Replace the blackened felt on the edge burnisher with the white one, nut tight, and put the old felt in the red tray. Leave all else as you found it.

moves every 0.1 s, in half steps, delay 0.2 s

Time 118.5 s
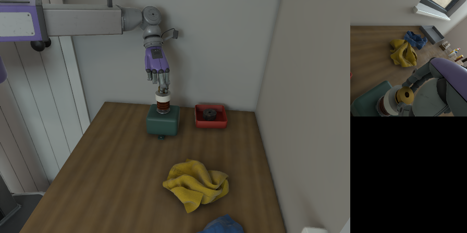C535 R493604445501600501516500401024t514528622i524567623m507567623r492528565l483531557e459551460

R500496500498568502500
R500496500498530502500
hold
hold
R500496498500492500500t502509497i499493499m499495498
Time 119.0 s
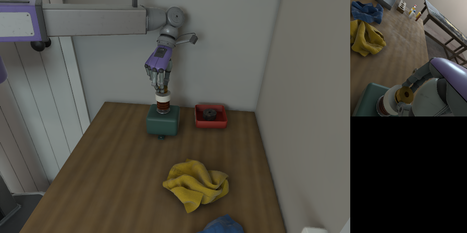C535 R493604445500600500458500409024t515528622i524568623m507567623r492528565l483531557e478551462

R500496498500480500500t501503499i500498499m500498499r500500499
R498496498502460500500t500499500i500501500m500501500r500500501l499500500
R498498498502440500500r499500500l500500499
R498498498500418500500t500499500i500501500m500501500r500500499l501500500
R498498500500400498500t500499500m500501500r500500499l501500500
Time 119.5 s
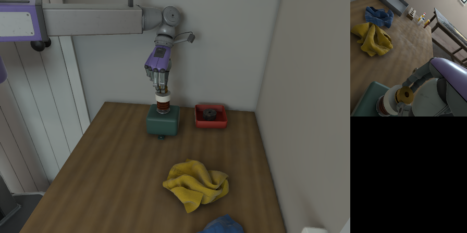C535 R493604445500600501475500403027t515527622i524569623m506568623r492528566l483531557e475551463

R498498500500392498500t500497500i500503500m501503500
R498498498500390498500t500496500i500504500m501504500
R498498498500390498500i500503500m501504500
R498498498502390498500i500501500r500500502l500500502
R498498498502390498500i500499500m499501500r500501506l499500505
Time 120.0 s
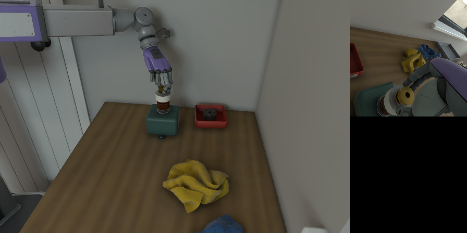C535 R494604445499600500559500419034t515523622i524573623m507572623r492528565l483531556e454551457

R498498498502390498500i500499500l499501510
R498498498502390500500r499502508l499501507
R498498498502390500500r499501504l500501505
R498498496504390500500r500501503l500501503
R500498496504390500500r500501503
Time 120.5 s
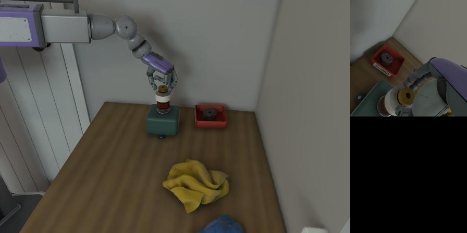C535 R493604445499600499600501502036t515522622i524573623m506573623r492530573l482532565e442551436

R500498498504390500500r500501503l500501502
R500498500504390500500l500500504
R500498498504390500500
R500498498502388502500
R498498498502388502500
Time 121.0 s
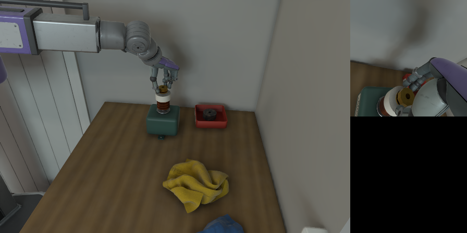C535 R493604445501600499556501583036t515522622i524573623m506573623r491531578l482532569e453551418

R498496500502388504500
R498496500502388504500
R500496500500390504500
R500496498500388502500
R498496498500396502500
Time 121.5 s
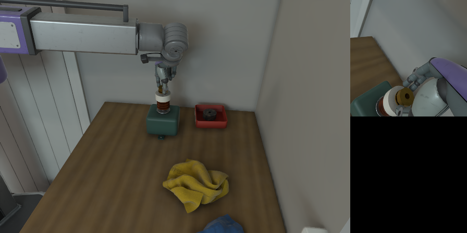C535 R494604445501600500464501593036t515522622i524573623m506573623r491531578l482532570e479551417

R498496500500432504500
R498496500498472504500
hold
hold
hold
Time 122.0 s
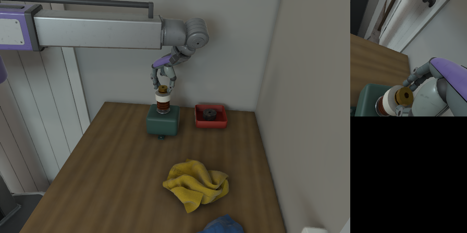C535 R494604445500600500418500557036t515522622i524573623m506573623r491531578l482532570e493551428

R498498498500508500500t500503500i500498500m500497500
R498498498500520500500t500507500i500494500m500493500
R498498498500540500500t500510500i500491500m500490500
R498498498500560500500t500499500i500496500m500495500
R496498498500582500500t501501499i500501500m500498500
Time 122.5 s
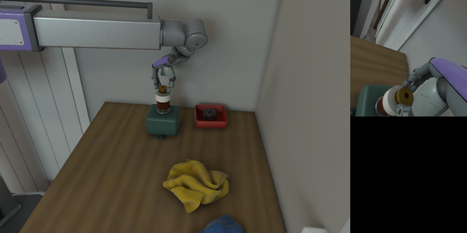C535 R494604445500600500424500565028t515525622i524569623m506569623r491531578l482532570e493551427

R496498498500600500500t502507498i499498500m500498499r500500499l501500500
R496498498500610500500t503514496i499495499m500496498r500499496l501500497
R496498498500612498500t503517495i499493498m500494497l502499496
R496498498500612498500t503516496m500494498r500499496
R494496498502612498500t503515496i499494499r500499496l502499496
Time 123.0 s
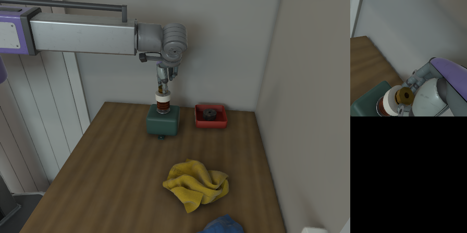C535 R494604445499600499491501600025t514526622i524567623m506566623r492531576l482532568e478551416

R494496500502610498500r500499496l501499496
R494498500500612498500r500499496l501499496
R496498500500610498500t504514496r500499496l501500496
R496498502500610498500r500499496
R496498502498610498500r500499496l501500498
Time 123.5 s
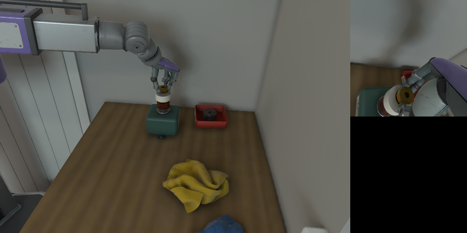C535 R494604445499600500577501564024t513527622i523567623m506566623r492529571l483530562e453551419

R496498502498612498500r500499496l500500498
R496498502498612498500
R498498502498612498500
R498498502498612498500t505513496m500493497r500500497l500501499
R500498502498610498500
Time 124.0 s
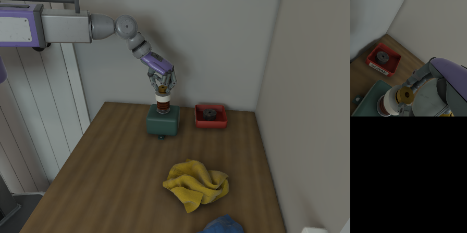C535 R493604445499600501597501474024t513528622i523567623m506567623r492528567l483530558e442551438

R500498500498612500500
R500498500498612500500
R500498502498612502500r500501498
R500496502498612502500
R500496500500612502500
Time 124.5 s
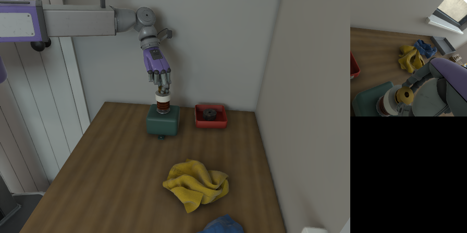C535 R493604445501600501534500406024t515527622i523567623m506566622r492528565l483531557e455551457

R500496500498604502500
R502496498498568502500t502513497i499492498
hold
R500496498500506500500
hold
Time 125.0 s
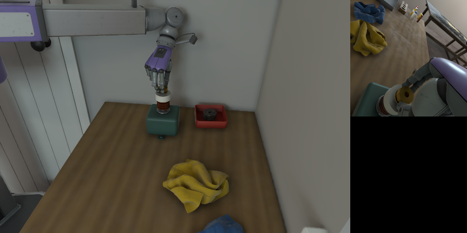C535 R493604445500600500459500409024t515528622i523567623m506566622r492529564l483531556e478552462

hold
R500496498500492500500t501506498i500496499m500497499
R500496498500482500500t500499500i500499500m500499500r500499500
R500496498500460500500i500501500m500501500r500500499
R500496498500440500500r500500499
